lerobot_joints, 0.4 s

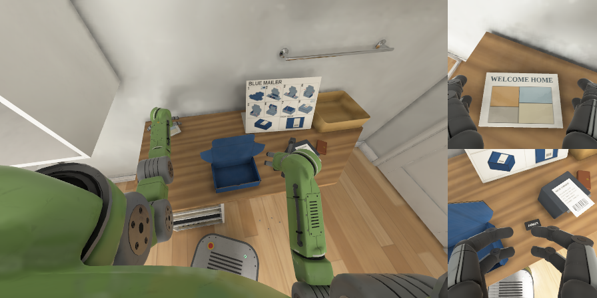R joints -14 -61 96 80 21 -97 132, 523 -132 159, 55 0 -83, 0 -100 0, 25, tips 18 -21 130, 18 21 130, -18 21 131, -18 -21 130. L joints 27 16 48 28 6 -67 131, 684 538 32, 41 42 -81, 71 -70 -1, 126, tips 18 93 134, 18 -93 134, -18 -93 134, -18 94 134. Torso joints 709. Base. Camera 154 19 727, 54 14 -83, 24 -97 -1
{"right_j1.pos": -14.0, "right_j2.pos": -60.9, "right_j3.pos": 96.3, "right_j4.pos": 80.1, "right_j5.pos": 21.1, "right_j6.pos": -97.0, "right_j7.pos": 132.2, "right_grip.pos": 20, "right_thumb_x.pos": 18.0, "right_thumb_y.pos": -20.5, "right_thumb_z.pos": 130.0, "right_index_x.pos": 18.4, "right_index_y.pos": 20.9, "right_index_z.pos": 130.4, "right_middle_x.pos": -18.4, "right_middle_y.pos": 21.2, "right_middle_z.pos": 130.7, "right_ring_x.pos": -18.4, "right_ring_y.pos": -20.5, "right_ring_z.pos": 130.3, "left_j1.pos": 26.8, "left_j2.pos": 16.5, "left_j3.pos": 48.2, "left_j4.pos": 27.6, "left_j5.pos": 6.0, "left_j6.pos": -66.9, "left_j7.pos": 130.7, "left_grip.pos": 100, "left_thumb_x.pos": 18.0, "left_thumb_y.pos": 92.9, "left_thumb_z.pos": 133.5, "left_index_x.pos": 18.4, "left_index_y.pos": -93.3, "left_index_z.pos": 134.0, "left_middle_x.pos": -18.4, "left_middle_y.pos": -93.4, "left_middle_z.pos": 134.0, "left_ring_x.pos": -18.4, "left_ring_y.pos": 93.7, "left_ring_z.pos": 133.9, "t1.pos": 709.5, "forward.pos": 0.0, "left.pos": 0.0, "turn_left.pos": 0.0}

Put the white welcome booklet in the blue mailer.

{"right_j1.pos": -13.9, "right_j2.pos": -61.0, "right_j3.pos": 96.4, "right_j4.pos": 80.1, "right_j5.pos": 21.2, "right_j6.pos": -97.1, "right_j7.pos": 132.2, "right_grip.pos": 20, "right_thumb_x.pos": 18.0, "right_thumb_y.pos": -19.7, "right_thumb_z.pos": 129.5, "right_index_x.pos": 18.4, "right_index_y.pos": 20.7, "right_index_z.pos": 130.2, "right_middle_x.pos": -18.4, "right_middle_y.pos": 21.8, "right_middle_z.pos": 130.3, "right_ring_x.pos": -18.4, "right_ring_y.pos": -20.6, "right_ring_z.pos": 130.4, "left_j1.pos": 26.7, "left_j2.pos": 17.9, "left_j3.pos": 44.7, "left_j4.pos": 26.9, "left_j5.pos": 4.4, "left_j6.pos": -63.5, "left_j7.pos": 130.4, "left_grip.pos": 100, "left_thumb_x.pos": 18.0, "left_thumb_y.pos": 93.0, "left_thumb_z.pos": 133.5, "left_index_x.pos": 18.4, "left_index_y.pos": -93.1, "left_index_z.pos": 134.6, "left_middle_x.pos": -18.4, "left_middle_y.pos": -93.4, "left_middle_z.pos": 134.0, "left_ring_x.pos": -18.4, "left_ring_y.pos": 93.2, "left_ring_z.pos": 133.6, "t1.pos": 709.5, "forward.pos": -0.2, "left.pos": -0.1, "turn_left.pos": 0.0}
